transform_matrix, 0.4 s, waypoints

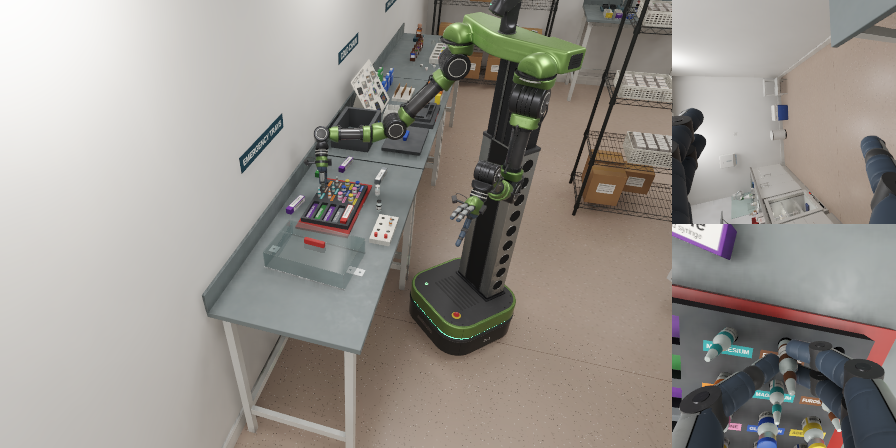R 645 -408 75, -3 -4 -100, -47 -88 5, 4, tips 0 -11 145, 12 10 146, -12 10 147. L 529 430 318, 86 40 -33, -31 -11 -94, 126, tips 0 75 145, 12 -74 147, -12 -74 147. Base. Camera 1481 1421 1364, -35 -71 -61, -89 45 -2
right matrix: 0.884 -0.466 -0.032 0.645 -0.467 -0.884 -0.038 -0.408 -0.011 0.049 -0.999 0.075; gripper: 0.004; thumb: 0.000 -0.011 0.145; index: 0.012 0.010 0.146; middle: -0.012 0.010 0.147
left matrix: 0.411 -0.308 0.858 0.529 -0.911 -0.111 0.397 0.430 -0.028 -0.945 -0.327 0.318; gripper: 0.126; thumb: 0.000 0.075 0.145; index: 0.012 -0.074 0.147; middle: -0.012 -0.074 0.147
base: 0.000 0.000 0.000

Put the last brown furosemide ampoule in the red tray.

right matrix: 0.886 -0.463 -0.034 0.645 -0.464 -0.885 -0.040 -0.408 -0.011 0.051 -0.999 0.065; gripper: 0.000; thumb: 0.000 -0.003 0.142; index: 0.012 0.005 0.144; middle: -0.012 0.002 0.144
left matrix: 0.411 -0.308 0.858 0.528 -0.911 -0.111 0.397 0.430 -0.027 -0.945 -0.327 0.318
